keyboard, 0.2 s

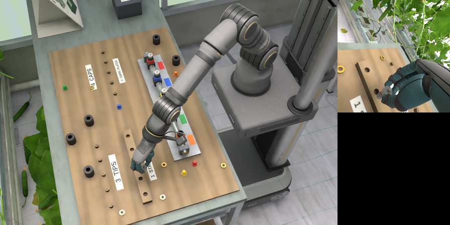R -76 1051 523, -1 100 0, -74 -1 -68, 10, tips 13 27 104, 21 51 106, 5 48 105. Base. Camera 1135, 0 82 57, 100 0 0

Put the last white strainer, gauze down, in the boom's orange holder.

> d29 r21 w29 x10 thumb 0 -1 0
